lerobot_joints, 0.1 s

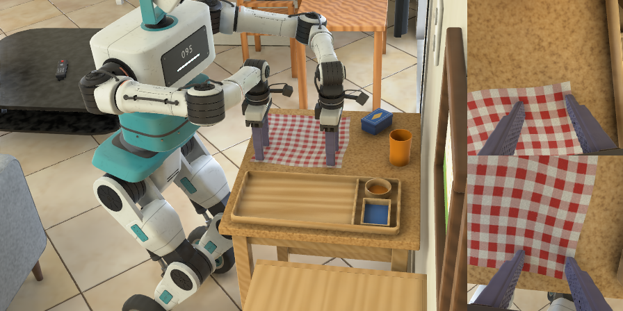R joints 95 -2 -103 102 -88 77 -95, 311 75 17, -1 0 -100, 31 -95 0, 60. L joints 77 29 -80 87 -101 93 -106, 506 136 18, 0 -1 -100, 31 -95 1, 60. Torso joints 259. Base. Camera 1181 -1228 1125, -49 65 -58, 84 54 -10
{"right_j1.pos": 94.8, "right_j2.pos": -1.5, "right_j3.pos": -102.5, "right_j4.pos": 102.3, "right_j5.pos": -87.5, "right_j6.pos": 76.8, "right_j7.pos": -94.8, "right_grip.pos": 47, "left_j1.pos": 77.4, "left_j2.pos": 29.4, "left_j3.pos": -80.2, "left_j4.pos": 86.9, "left_j5.pos": -100.8, "left_j6.pos": 92.6, "left_j7.pos": -105.8, "left_grip.pos": 47, "t1.pos": 258.9, "forward.pos": 0.0, "left.pos": 0.0, "turn_left.pos": 0.0}

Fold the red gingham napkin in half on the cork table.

{"right_j1.pos": 94.9, "right_j2.pos": -1.8, "right_j3.pos": -103.9, "right_j4.pos": 101.9, "right_j5.pos": -87.7, "right_j6.pos": 75.3, "right_j7.pos": -94.9, "right_grip.pos": 47, "left_j1.pos": 76.8, "left_j2.pos": 29.3, "left_j3.pos": -80.6, "left_j4.pos": 86.5, "left_j5.pos": -101.3, "left_j6.pos": 91.8, "left_j7.pos": -106.2, "left_grip.pos": 47, "t1.pos": 258.3, "forward.pos": 0.0, "left.pos": 0.0, "turn_left.pos": 0.0}
